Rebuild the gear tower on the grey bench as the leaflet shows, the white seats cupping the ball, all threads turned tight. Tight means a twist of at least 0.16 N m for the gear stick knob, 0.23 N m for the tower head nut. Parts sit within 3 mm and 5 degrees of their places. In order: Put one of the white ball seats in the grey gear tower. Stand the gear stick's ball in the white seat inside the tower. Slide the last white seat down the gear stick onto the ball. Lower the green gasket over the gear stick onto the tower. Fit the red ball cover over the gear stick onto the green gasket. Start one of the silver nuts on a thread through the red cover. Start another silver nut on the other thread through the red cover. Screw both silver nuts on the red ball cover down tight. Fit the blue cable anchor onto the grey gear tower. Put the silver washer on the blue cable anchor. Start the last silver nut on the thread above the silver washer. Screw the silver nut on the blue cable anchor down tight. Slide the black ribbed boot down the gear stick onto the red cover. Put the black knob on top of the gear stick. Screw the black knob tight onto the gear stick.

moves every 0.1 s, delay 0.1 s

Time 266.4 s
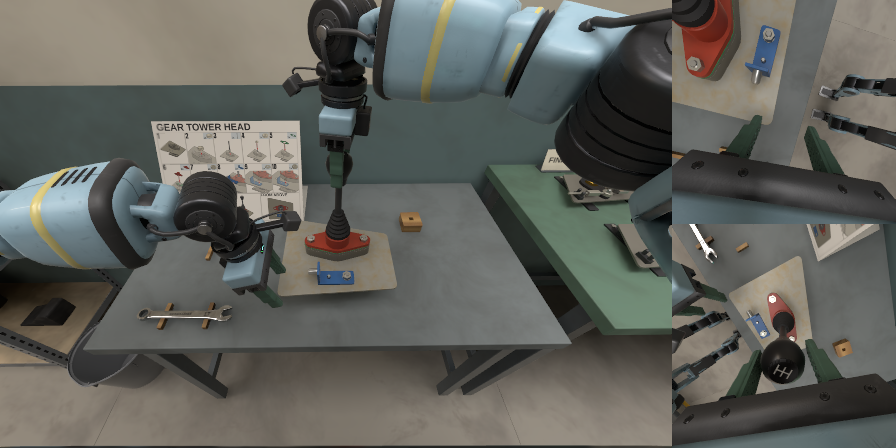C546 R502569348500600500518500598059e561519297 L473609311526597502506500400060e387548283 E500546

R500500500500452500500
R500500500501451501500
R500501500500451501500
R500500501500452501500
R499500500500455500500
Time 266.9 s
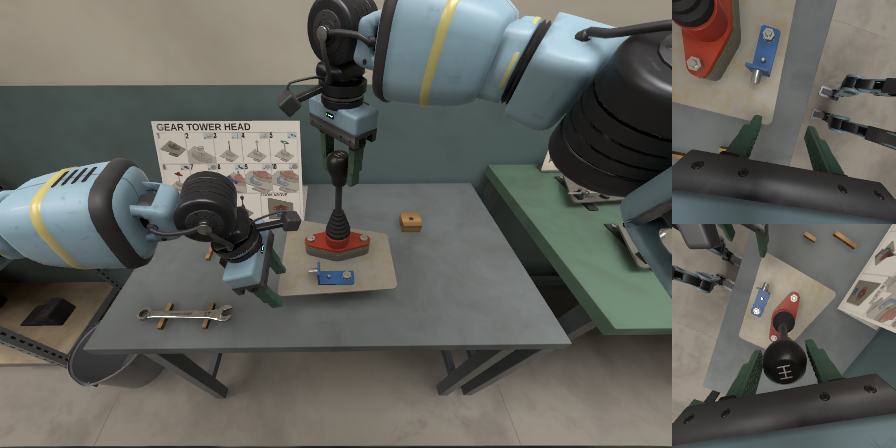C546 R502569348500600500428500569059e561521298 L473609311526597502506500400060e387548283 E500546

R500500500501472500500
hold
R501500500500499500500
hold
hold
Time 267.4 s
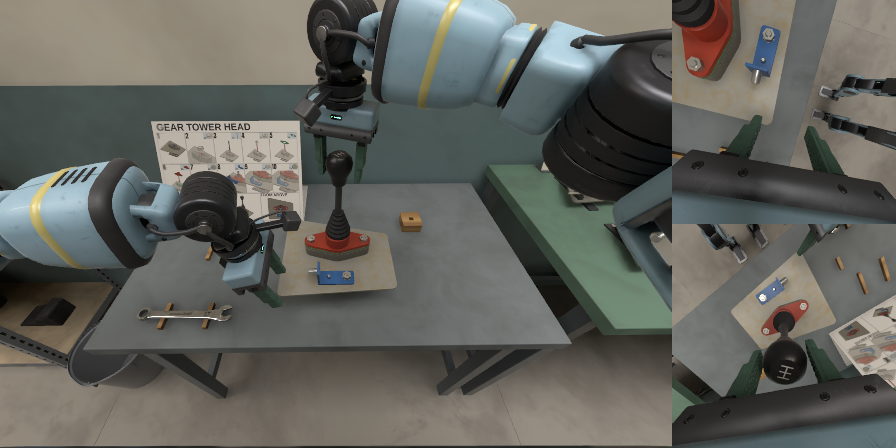C546 R502569348500600500406500533059e561522298 L473609311526597502506500400060e387548283 E500546

R500500500500520500486
R500500500500540500500
R500499500499547499500e499494498
R500499501499548500500
R500499501500548500500
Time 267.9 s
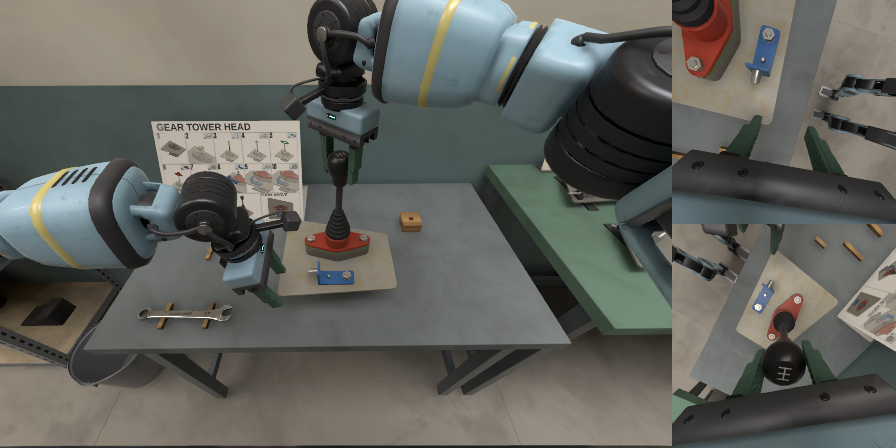C546 R502569348500600500424501565049e561521298 L473609311526597502506500400060e388547283 E500546

R500500500500549500500
R499500500500549499500
R500500501500548499500e499493497
R500499501501548499500
R500499501501549499500
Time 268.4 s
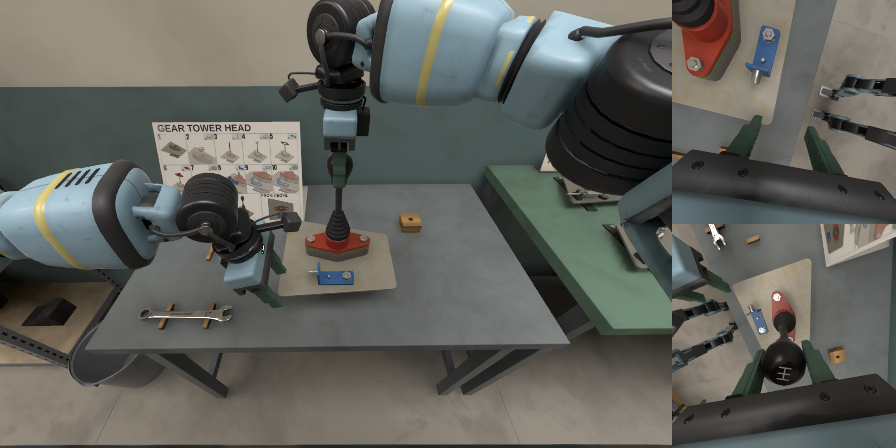C546 R502570348500600499512501599049e560519297 L473609312526597502506500400060e388548283 E500546

R500499501501548499500
R501499501500548499500
R501499501500549499500
R500500500500498500500 L500500500
hold
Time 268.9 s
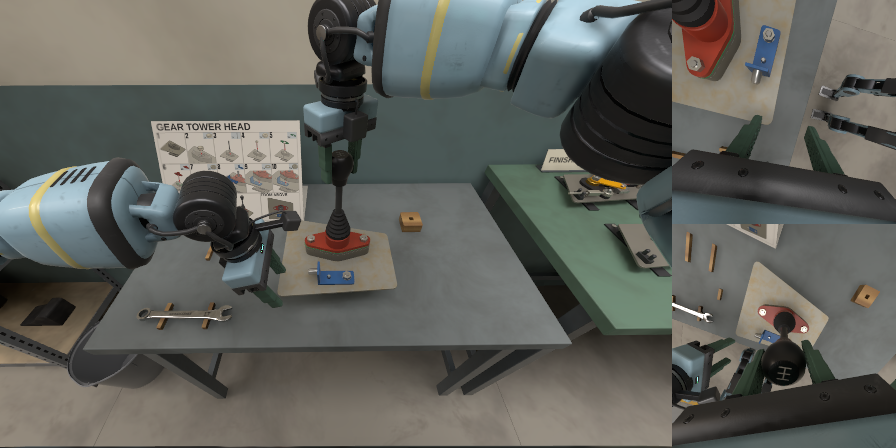C546 R502569348500600499585501553049e560516296 L473609311526597502506500400060e388547283 E500546

hold
hold
hold
R500500500500509500500
R500500500500517500500
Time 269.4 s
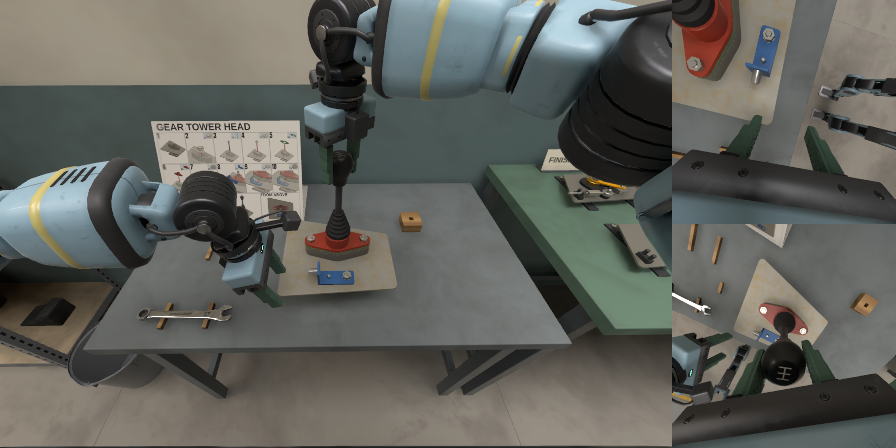C546 R502569348500600499574501567049e560517297 L473609311526597502506500400060e387547283 E500546

R500500500500513500500
hold
hold
R498500498500496500500
R496500496500491499500
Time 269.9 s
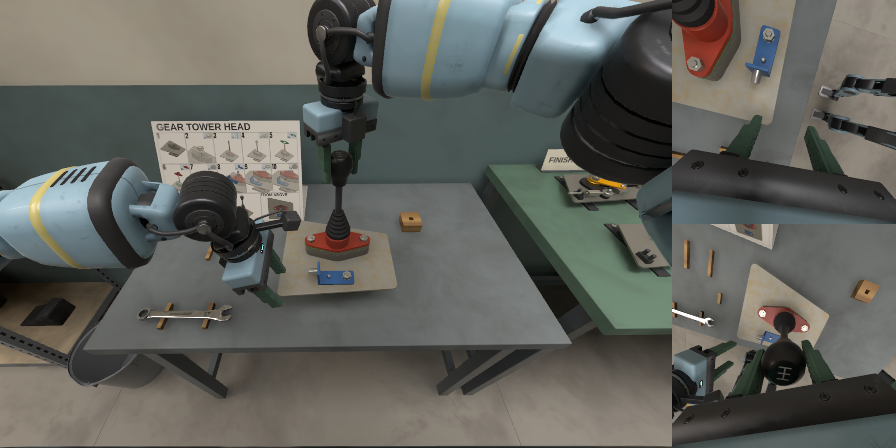C546 R502569348500600499583501556049e560516297 L473609311526597502506500400060e387547283 E500546

R496500496500492500500
R498500498
hold
hold
R498500499499500501521
hold
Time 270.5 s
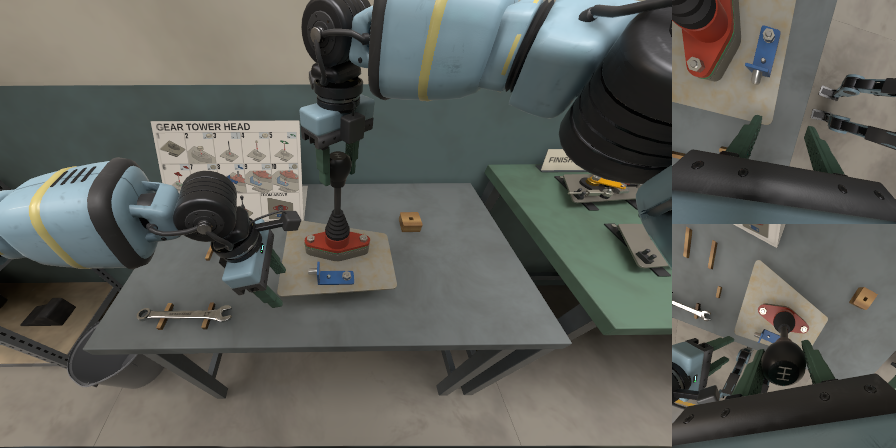C546 R501569347501600500578499563049e559516296 L473609311526597502506500400060e387547283 E500546

hold
hold
hold
hold
hold
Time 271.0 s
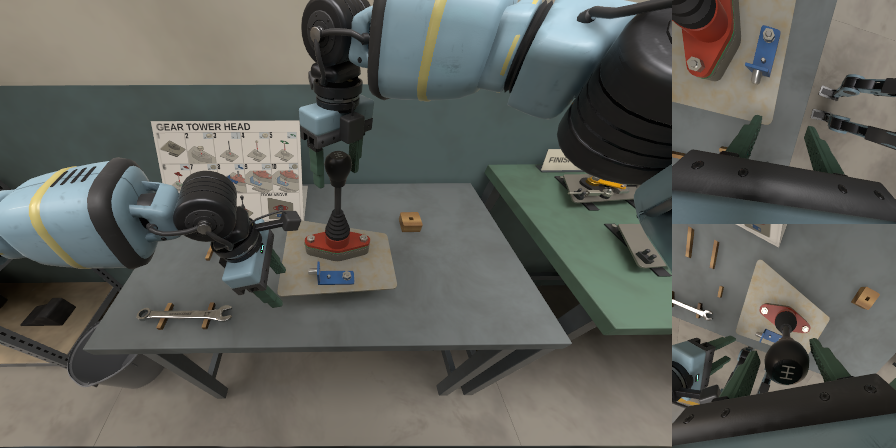C546 R500569347501600500578500563070e559516296 L473609311526597502506500400060e387547283 E500546

R500494500
R501487500
R503478499501500501500
R505472497502501502500
R512474494504503503500
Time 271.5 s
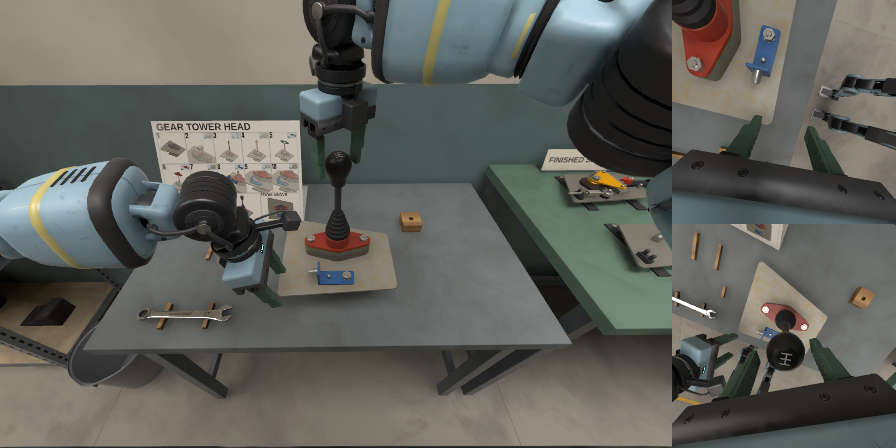C546 R501564346500600500578500563070e560514296 L473609311526597502506500400060e388547283 E500546

R519481491506504504500e536480490
R528489488509506506500
R535494484511508508500
R540496481513508509500
R541496480514508508500
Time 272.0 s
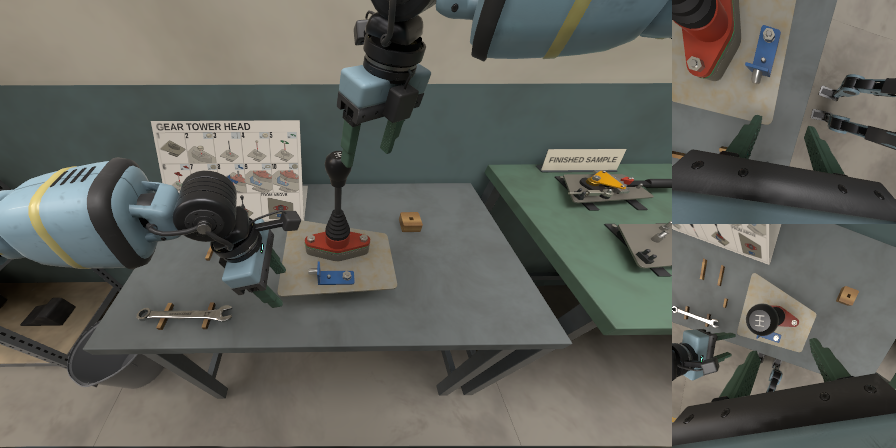C546 R515555340489598517584500554070e582505289 L473609311526597502506500400060e387547283 E500546

R535497482512508507500
R529497485510506506500
R520498490507504504500
R513499494504503502500
R506500497
